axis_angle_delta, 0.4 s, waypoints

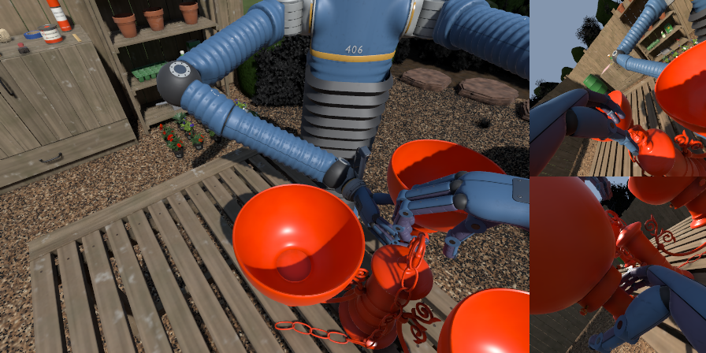R 714 137 155, 25 97 0, 97 -25 0, 94, tips 15 -13 141, 23 96 142, 6 96 142, -10 97 137. L 878 49 334, -11 -25 -96, 38 88 -28, 49, tips 15 -9 144, 23 -73 142, 6 -73 142, -11 -74 137. Camera 1111 -133 651, -70 -14 -70, -17 99 -3

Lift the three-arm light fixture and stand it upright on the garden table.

right position: -1.7 -6.6 0.0; rotation: -0.09 -0.40 0.91 0.1; gripper: 9.4; thumb: 0.0 0.0 0.0; index: 0.0 0.0 0.0; middle: 0.0 0.0 0.0; ring: 0.0 0.0 0.0
left position: 1.4 3.1 7.4; rotation: 0.86 -0.49 -0.13 0.1; gripper: 4.9; thumb: 0.0 0.1 0.0; index: 0.0 0.0 0.0; middle: 0.0 0.0 0.0; ring: 0.0 0.0 0.0
